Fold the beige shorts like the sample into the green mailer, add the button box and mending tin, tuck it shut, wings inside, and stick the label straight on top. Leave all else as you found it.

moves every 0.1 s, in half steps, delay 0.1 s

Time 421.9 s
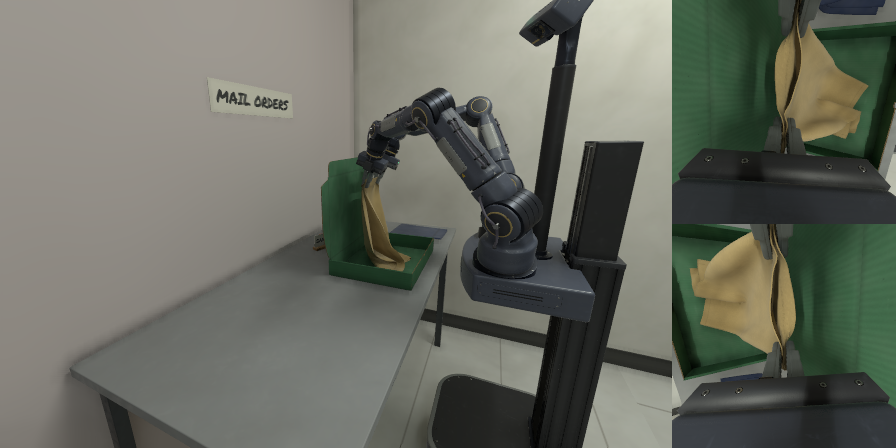C515 R542549591459591501417462541007e642478572 L529549563477591534584536459007e566484469

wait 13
R505484495502500500500 L505486495502500500500
R510470491501500498500 L510472491501502498500
R516456488503500495500 L517460486501502496500
R519446485503500493500 L519454483503500493500
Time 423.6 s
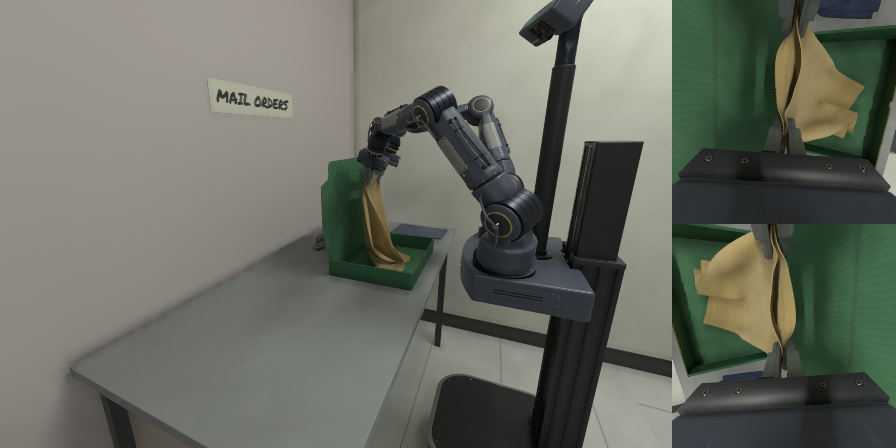C515 R544543590461592502416463541007e643477571 L531544562479591535584535459007e567483467

R522442480503500493500 L520450481503500493500
R522444479503500493500 L522452480503500493500
R522446479503500493500 L522452479503500493500
R519450477503500493500 L521454477503500493500
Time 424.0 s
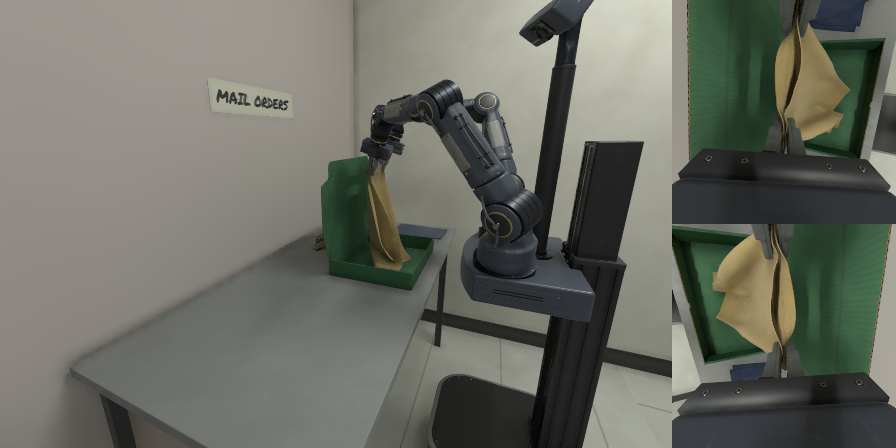C515 R549532586465594504415467540007e646475567 L535533558484592537586531460007e569480462

R521450477503500493500 L521454477503502493500
R523450476503500493500 L523456474503502493500
R523454474503500493500 L522460472503500493500
R522452470503500493500 L522458470503500493500
